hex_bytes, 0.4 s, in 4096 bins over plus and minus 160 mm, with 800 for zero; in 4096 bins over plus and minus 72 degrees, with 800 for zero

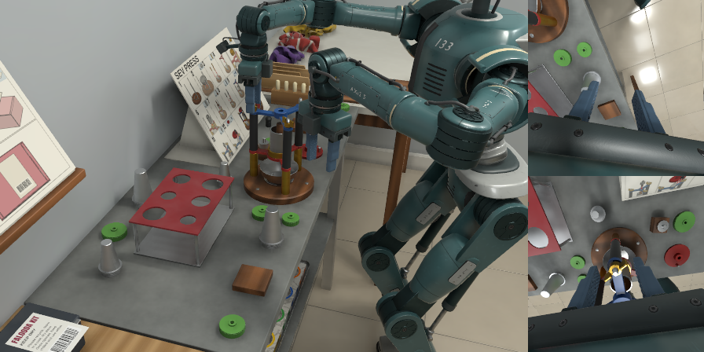R -21 600 1314, 0 100 0, 24 0 97, 50. L 126 606 1046, 0 100 0, 62 0 -79, 50. Base. Camera 828, 0 53 85, 100 -1 0

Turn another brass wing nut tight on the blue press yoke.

7F37E280E80A7FD514B898008008008008008008C5800800800
